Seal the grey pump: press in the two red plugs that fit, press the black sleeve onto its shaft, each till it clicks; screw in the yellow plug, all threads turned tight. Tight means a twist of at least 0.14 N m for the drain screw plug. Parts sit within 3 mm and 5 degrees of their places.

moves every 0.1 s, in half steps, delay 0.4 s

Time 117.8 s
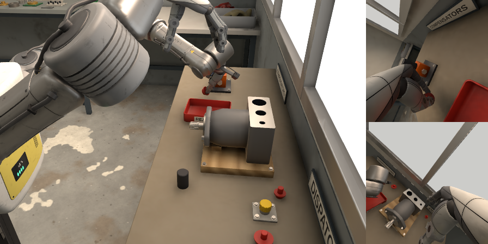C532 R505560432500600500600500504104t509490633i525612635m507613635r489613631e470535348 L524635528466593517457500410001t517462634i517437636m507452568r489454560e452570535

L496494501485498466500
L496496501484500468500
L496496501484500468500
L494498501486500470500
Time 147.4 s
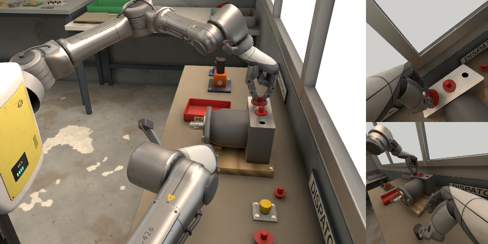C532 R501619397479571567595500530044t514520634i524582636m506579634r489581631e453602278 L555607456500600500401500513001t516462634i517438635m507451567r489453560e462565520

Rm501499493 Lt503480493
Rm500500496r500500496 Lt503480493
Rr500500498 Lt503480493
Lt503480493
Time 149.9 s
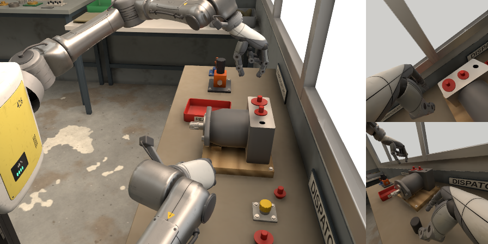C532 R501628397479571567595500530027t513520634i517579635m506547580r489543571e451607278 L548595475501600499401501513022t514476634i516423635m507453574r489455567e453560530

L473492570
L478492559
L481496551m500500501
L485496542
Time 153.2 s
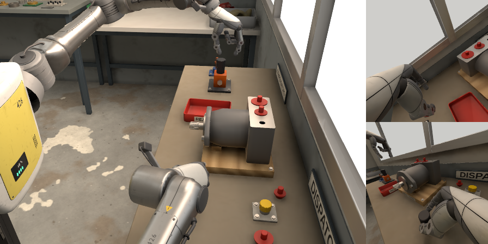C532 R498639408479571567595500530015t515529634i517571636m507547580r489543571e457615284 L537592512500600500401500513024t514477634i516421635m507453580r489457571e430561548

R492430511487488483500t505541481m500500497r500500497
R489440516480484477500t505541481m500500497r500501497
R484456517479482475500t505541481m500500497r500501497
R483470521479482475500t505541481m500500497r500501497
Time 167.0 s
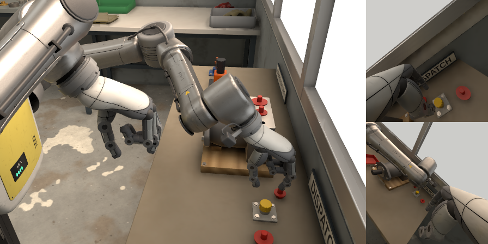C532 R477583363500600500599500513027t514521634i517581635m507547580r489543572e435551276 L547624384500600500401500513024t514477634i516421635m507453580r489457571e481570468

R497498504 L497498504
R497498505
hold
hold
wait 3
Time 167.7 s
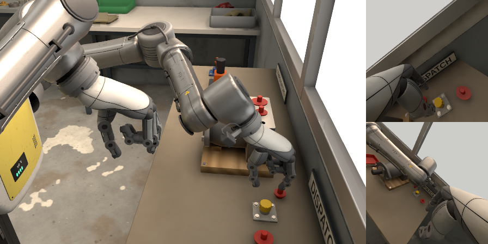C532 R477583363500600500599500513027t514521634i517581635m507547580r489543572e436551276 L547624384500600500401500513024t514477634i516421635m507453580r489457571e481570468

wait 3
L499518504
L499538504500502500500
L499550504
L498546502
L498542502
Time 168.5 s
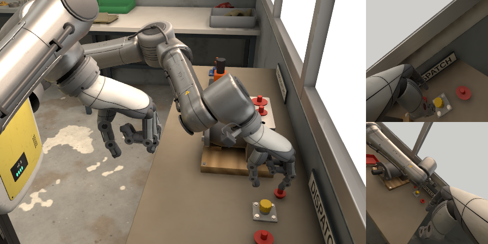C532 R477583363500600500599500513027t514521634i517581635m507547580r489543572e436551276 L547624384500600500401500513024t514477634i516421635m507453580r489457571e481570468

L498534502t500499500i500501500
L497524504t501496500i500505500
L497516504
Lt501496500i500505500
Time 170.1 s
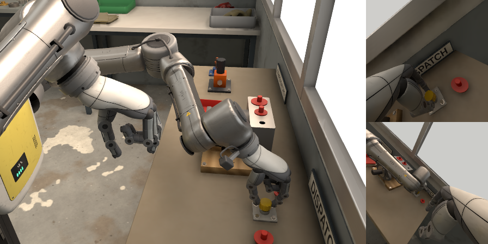C532 R477583363500600500599500513027t514521634i517581635m507547580r489543572e436551276 L547637384500600500401500514011t515470634i517432635m507453578r489457569e482579469

L502442541500460500500t502476492i504524491m500500497r500499497
L503442544500460498500t502476492m500500497r500499497e492462490
L501442543502460500500t502476492m500500497
L501442543502460500500t502476492m500500497r500499498
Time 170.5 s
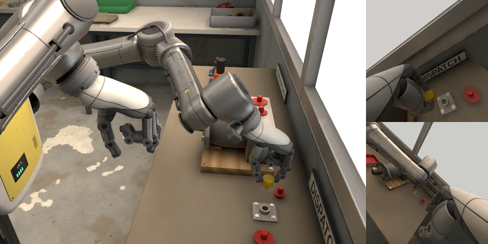C532 R477583363500600500599500513027t514521634i517581635m507547580r489543572e436551276 L547622389500600500400500495011t515469634i516432635m507453574r489457565e480570469

L501446543502460500500t501476492m500499498
L503446546500460500500t501476492r500498499
L501444545500460500500t501476492m500499499
L501446545502460500500t501476492
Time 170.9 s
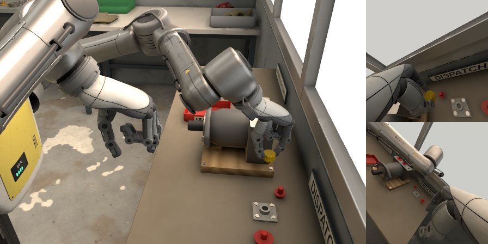C532 R477583363500600500599500513027t514521634i517581635m507547580r489543572e436551276 L548610397500600500405500467011t515469634i516432635m507453570r489455562e478562468

L502452547502460500500t501476492
L502462551502460500500t501476492e492480482
L502474558502460500500t501476492e486472487
L504484560500462500500t501476492e489476492
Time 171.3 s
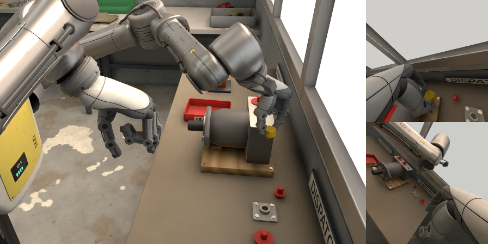C532 R477583363500600500599500513027t514521634i517581635m507547580r489543572e436551276 L549599406500600499419500442011t515469634i516432635m507452568r489453560e477556467

L502496558500466500500t501476492e493484494
L502506551502470500500t501476492e493488494
L501514543502474500500t501476492e494490491
L501518533500478500500t501476492e496494489
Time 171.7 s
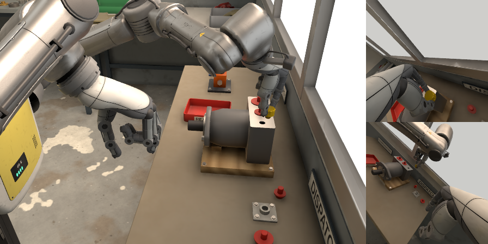C532 R477583363500600500599500513027t514521634i517581635m507547580r489543572e436551276 L550593417500600500439500421011t515469634i516432635m507452568r489453560e474551464

L499526522500482500500t501476492e500506490
L497530514500490498500t501476492
L496528507500496500500t501476492
L497518504t501476492
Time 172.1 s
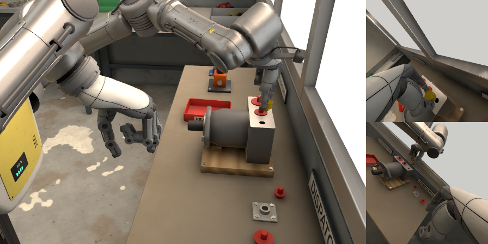C532 R477583363500600500599500513027t514521634i517581635m507547580r489543572e436551276 L551595427500600500456500410011t515469634i516432635m507452568r489453560e473547464

Lt501476492
Lt501476492
Lt501476492
Lt500476492
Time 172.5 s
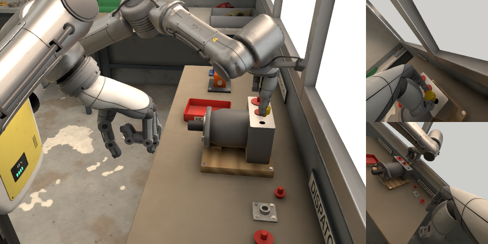C532 R477583363500600500599500513027t514521634i517581635m507547580r489543572e436551276 L551600429500600500462500407011t515469634i516432635m507452568r489453560e473548465

L497500504t500476492
L495506503t500476492
L495512503t500476492
L495514503t500476492
L497514504t500476492
L497512504t500476492
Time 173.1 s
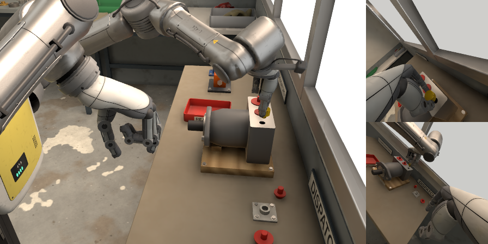C532 R477583363500600500599500513027t514521634i517581635m507547580r489543572e436551276 L551601429500600500462500407011t515469634i516432635m507452568r489453560e473549465

L498512502t500476492
L498510502t500476492
L498510502t500476492
Lt500475492
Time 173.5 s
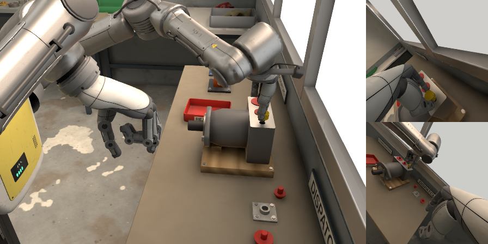C532 R477583363500600500599500513027t514521634i517581635m507547580r489543572e436551276 L551604429500600500462500407011t515469634i516432635m507452568r489453560e474550466

L498502502t500476492
Lt500476492
Lt500476492
L498502502500502500500t500477493i504523492
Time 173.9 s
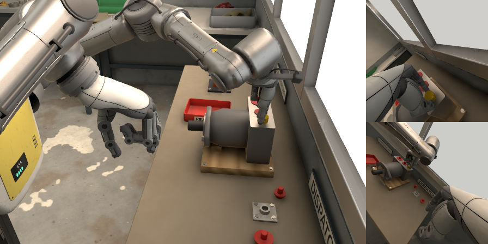C532 R477583363500600500599500513027t514521634i517581635m507547580r489543572e436551276 L551607429500600500462500407011t515469634i516432635m507452568r489453560e474551466

L498502502500514500500t500479493i504521493
L500502502500534500500t499480494i503520493
L499502504500560500500t499482494i503519493e491488562
L499502504500586500500t499482495i503519494
L499502504500604500500t499483495i503518494
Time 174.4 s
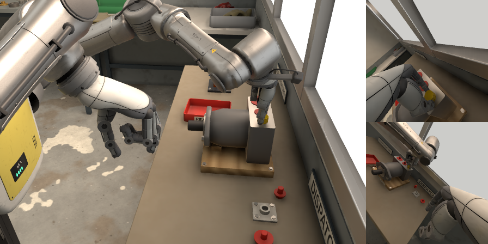C532 R477583363500600500599500513027t514521634i517581635m507547580r489543572e436551276 L550607429500600500461500408011t515469634i516432635m507452568r489453560e474551466

L500502502498612500500t499483495i503517495e483512613
L500502502498616500500t498483495
L500502502498618500500t498483495e482530594
L500502502498616500500t498484495
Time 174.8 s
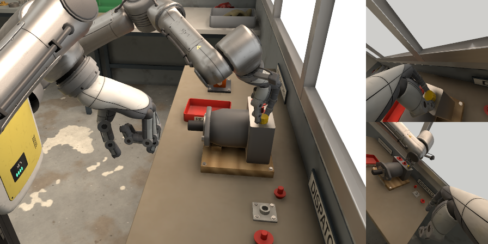C532 R477583363500600500599500513027t514521634i517581635m507547580r489543572e436551276 L551607429500600501423500436012t515469634i516432635m507452568r489453560e472548478

L500502502498614500500t498484495
L500502502498610500500t498484495
L500500500498608500500t498484496e523568505
L498500500498604500500t498484496
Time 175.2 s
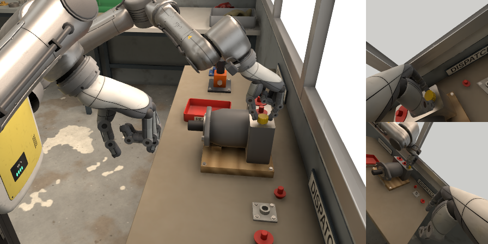C532 R477583363500600500599500513027t514521634i517581635m507547580r489543572e436551276 L551607429500600501401500513012t515469634i517431635m507452568r489453560e469551499

L498502502498600502500t498486496i502515495
L498502502498584502500t499493498i501507498
L498502502498560502500t500501500i501500500
L497500504500522500500i500499500
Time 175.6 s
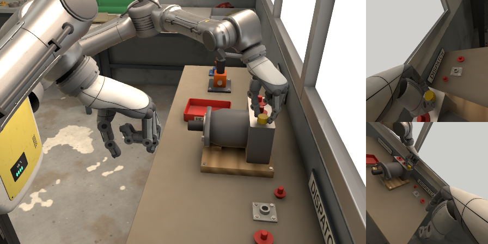C532 R477583363500600500599500513027t514521634i517581635m507547580r489543572e436551276 L551607429500600501438499579012t515470634i517432635m507452568r489453560e469561506

L495500503500486500500t500501500
L493498503500452500500t500501500i499500500
L493498503500424500500t500502500i500499500
L495498503500404500500t499504500i500496500
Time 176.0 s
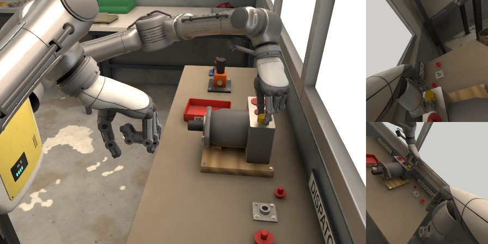C532 R477583363500600500599500513027t514521634i517581635m507547580r489543572e436551276 L551607428500600500485500599013t515471634i517430636m507452568r489453560e476571498

L496498501500396500500t500503500e471442523
L498498500498392498500t500501500
L498498500498388498500i500498500m500501505r500502505
L498498500500386498500m500501506
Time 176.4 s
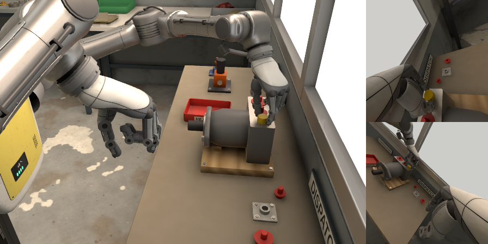C532 R477583363500600500599500513027t514521634i517581635m507547580r489543572e435551276 L551607429500600501448499585016t515472634i517428636m507452568r489453560e472568504

L498496500500384498500m500500506r500501506e516464422
L500496500502382498500t500501501m500500507r500501506
L500496502502382498500r500501505
L498498502502386498500t500498500i499505499m500500505r500501504e525494379
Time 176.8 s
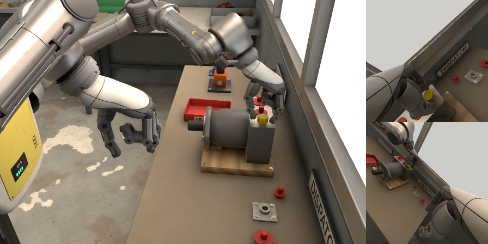C532 R477583363500600500599500513027t514521634i517581635m507547580r489543572e436551276 L551607429499600499403499524019t515474634i517424636m507452570r489455563e468557506

L498498502502394500500t501494500i500506500
L496496501504412501500i500505500
L496496501504436501500t500500499i500505500
L496498501t500501500i500506500
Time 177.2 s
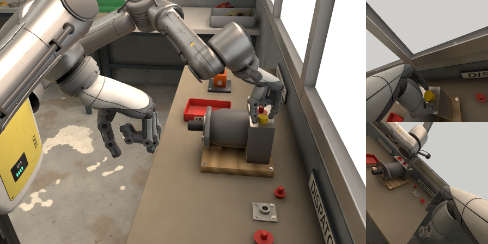C532 R477583363500600500599500513027t514521634i517581635m507547580r489543572e436551276 L551607429500600499417499445020t514475634i517424636m507453578r489456570e472551489

L495498503502506500500t500498500i500502500
L495498503500542500500t501491499i501507498m500500499r500500498e494488540
L498498502500572500500t501484496i502513495m500500496r500500497
L498498502500596500500t502482495i503517494r500500497
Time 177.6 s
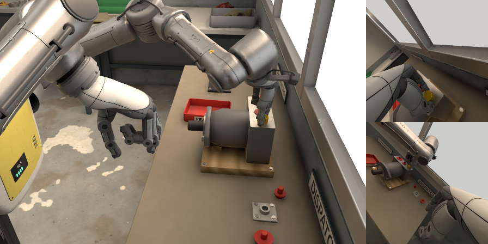C532 R477583363500600500599500513027t514521634i517581635m507547580r489543572e436551276 L551607429500600500458500409015t515472634i516430636m507453580r489457572e475553469

L498498502500610500500t502483495m500500497r500500497e481504612
L497498504498616500500t502482495i503517494m500500497r500500497
L498498502498616500500t501483495m500500497r500500497
L498498502498618502500t501483495m500500497r500500497e483532584
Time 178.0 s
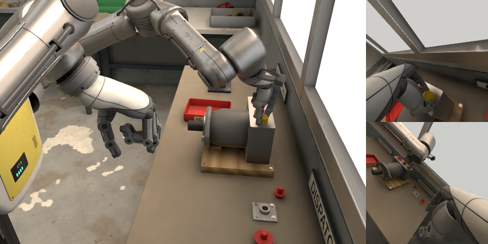C532 R477583363500600500599500513027t514521634i517581635m507547580r489543572e436551276 L551607429500600501430500429012t515470634i516431635m507452578r489456569e474551476

L497498504498618502500t501483495i502517495m500500497r500499497
L497496504496614499500t501483495m500500497r500499497
L497496504496612499500t501484496m500500497r500499497
L500496502498608500500t501484496m500500497e526574491
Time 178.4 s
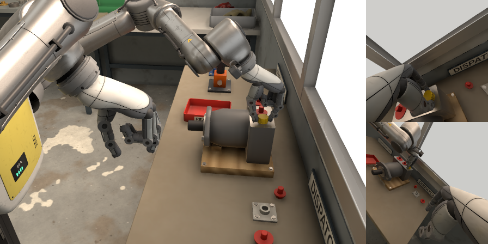C532 R477583363500600500599500513027t514521634i517581635m507547580r489543572e436551276 L551607428500600501400500503011t515469634i517431635m507452574r490456565e470553498

L500496502498602500500t501484495i503518494m500499497r499499498
L499498504498590500500t501490497i502511497m500500499r500499500
L497498504498570500500t500498500i500501500m500500501r500500501
L497498504498538502500t500501500i500499500m500500502
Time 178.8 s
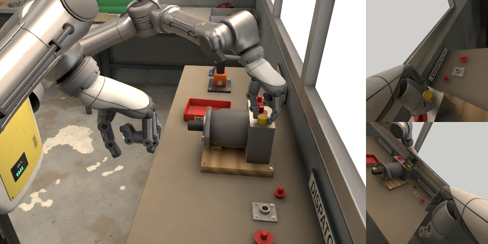C532 R477583363500600500599500513027t514521634i517581635m507547580r489543572e435551276 L551607428500600501433499574011t515469634i516431635m507452570r489455562e469561507

L497498504500502502500m500500502
L499498504500466500500i500499500
L498496502500432500500t500501500e476474546
L497496504500408500500t500504500i500496500
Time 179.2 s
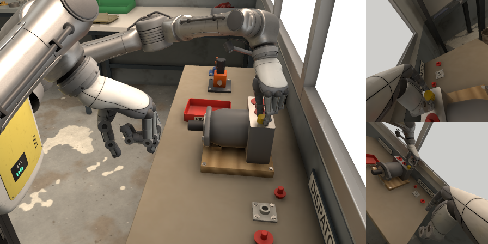C532 R477583363500600500599500513027t514521634i517581635m507547580r489543572e436551276 L551607428501600500483500599013t515470634i516430636m507452569r489455561e475572499

L496496501500396500500i500495499m500500502r500501504
L496498499498392498500m499499504r500501506
L498500500498388498500i500499500m499501507r500501506
L498500500500384498500m500500506r500501505e505458456
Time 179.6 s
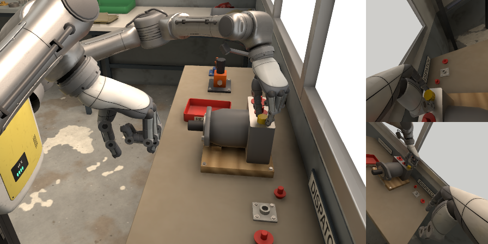C532 R477583363500600500599500513027t514521634i517581635m507547580r489543572e436551276 L551607429500600500454499589015t515471634i516428636m507452571r489455562e473570503

L498498500500382498500m500501504
L498496500500382498500m500500502r500500502
L500498500502382498500m500500502e522478392
L500496500502384500500t501498500i500503500r500500501
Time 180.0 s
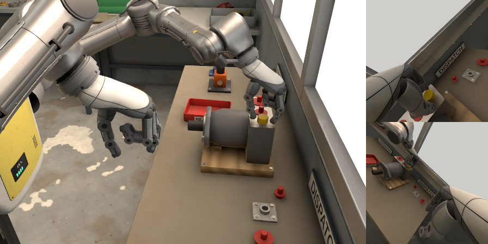C532 R477583363500600500599500513027t514521634i517581635m507547580r489543572e436551276 L551608429499600500405499530020t514474634i516423635m507453576r489456568e469560507

L498494500502392500500t501495500i500505500m500500501
L496496501504406501500i500505500
L495498503504428501500t500499500i500505500e511510408
L496498501502454500500t500501500i500505500e504502431
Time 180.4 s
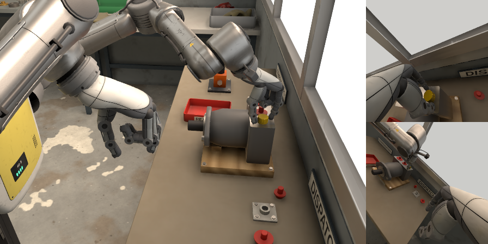C532 R477583363500600500599500513027t514521634i517581635m507547580r489543572e436551276 L551608429500600499413499450020t514475634i516424636m507453580r489457571e472553491

L496498501502478500500i500506500
Lt500497499i500503499
Lt501491498i501509497m500500498r500500498
L496498501500500500500t501484496i502514495m500500496r500500497
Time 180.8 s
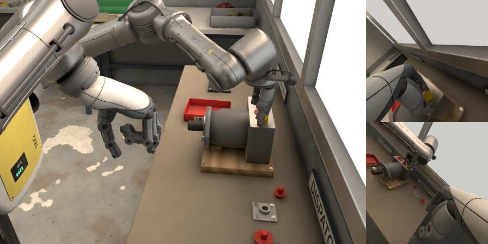C532 R477583363500600500599500513027t514521634i517581635m507547580r489543572e436551276 L551607429500600499457499410014t515472634i517430636m507453580r489457571e475554471

L496498501500504500500t501483496i502517495r500500497
L498498502500518500500t501483496m500500497r500500497
L498498502500538500500t501484496i503517494m500500497r500500497
L497498504498566500500t501485496m500500497r500500497e492488570
L497498504498590500500t501485496m500500497r500499497
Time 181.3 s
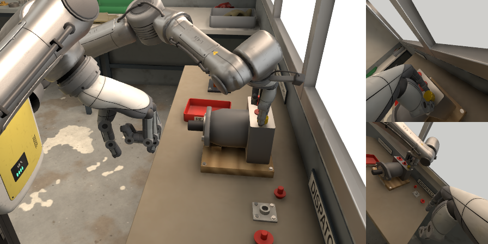C532 R477583363500600500599500513027t514521634i517581635m507547580r489543572e436551276 L551607429500600500462500407012t515471634i517432635m507453578r489457569e475553467

L497498504498604500500t501484496m500500497r500499497
L498498502498612500500t501484496i502516495m500500497r500499497e480512608
L496498501498616500500t501484496i502517495m500500497
L496498501498616500500t501484496m500500497r500499498
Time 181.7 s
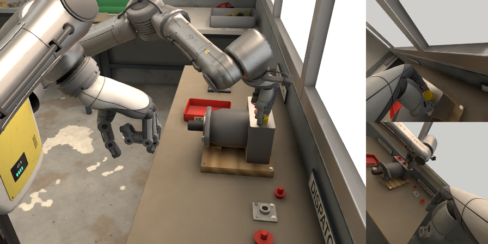C532 R477583363500600500599500513027t514521634i517581635m507547580r489543572e436551276 L551607429500600500439500420011t515470634i517432635m507453574r489457566e474552475

L497498504498618500500t501485496m500499498e487536573
L497498504498618500500t500486496i503518494m500499498r500499499
L499498504496612499500t500486496r500499499
L499498504496606501500t500486496e525572499
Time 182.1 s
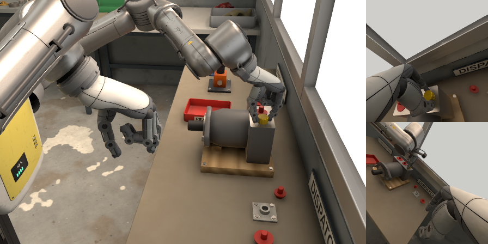C532 R477583363500600500599500513027t514521634i517581635m507547580r489543572e436551276 L551607428499600501401500486011t515469634i516431636m507452570r489455562e470553496

L499498504498602502500t500485496
L499498504498596502500t500489497i502514496
L497498504498576500500t500496499i501505499
L497498504498548500500t500501500i500499500
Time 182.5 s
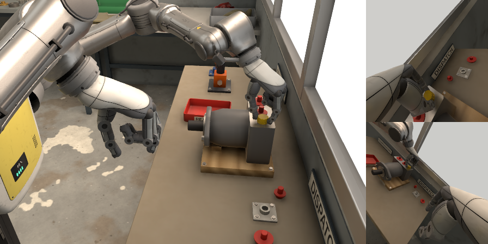C532 R477583363500600500599500513027t514521634i517581635m507547580r489543572e435551276 L551607428500600501423499564012t515469634i516431636m507451568r489454560e469560507

L499498504500510502500
L497498504502476502500t500501500
L497498504502440500500t500501500i500500499
L497498504500416500500t500503500i500498500e471462549
